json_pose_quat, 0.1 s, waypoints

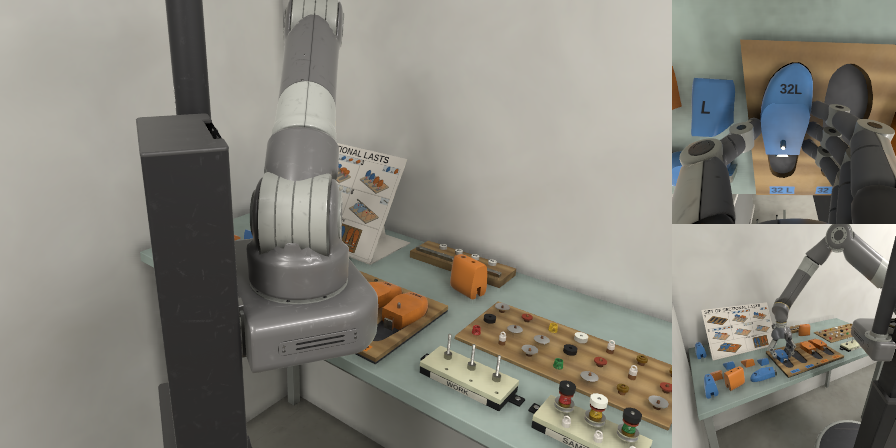R 223 522 42, 2 -1 -100, 48 -88 1, 58, tips 0 -41 175, 30 42 178, 0 41 178, -30 38 178. Base. Camera -142 -762 709, 30 87 -38, 95 -32 1
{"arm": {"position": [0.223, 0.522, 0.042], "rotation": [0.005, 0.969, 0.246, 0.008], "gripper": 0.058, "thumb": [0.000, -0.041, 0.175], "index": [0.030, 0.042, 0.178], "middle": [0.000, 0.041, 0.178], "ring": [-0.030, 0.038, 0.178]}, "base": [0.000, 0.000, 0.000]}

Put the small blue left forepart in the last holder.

{"arm": {"position": [0.219, 0.524, 0.070], "rotation": [0.004, 0.968, 0.250, 0.009], "gripper": 0.062, "index": [0.030, 0.044, 0.178], "middle": [0.000, 0.043, 0.178], "ring": [-0.030, 0.040, 0.178]}}
